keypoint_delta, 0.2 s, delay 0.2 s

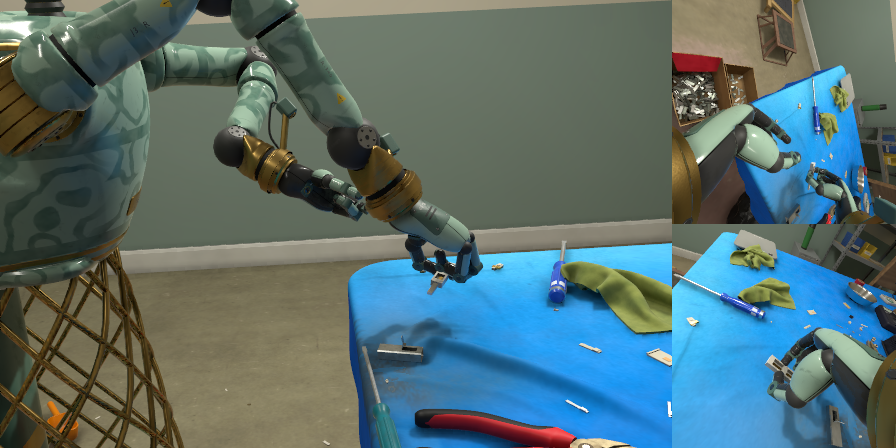R 111 334 797, 5 93 37, 88 13 -46, 4, tips 15 26 90, 15 49 92, 5 37 56. L 21 275 933, 68 0 -74, -49 -74 -45, 8, tips 13 -25 104, 13 -53 105, 5 -36 62. Camera 381, -1 31 95, 100 5 0

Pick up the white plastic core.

R498495492524490519509493516t500502499i500498499m500500500 L500500500498497497503504502t500501500i500499500m500500500
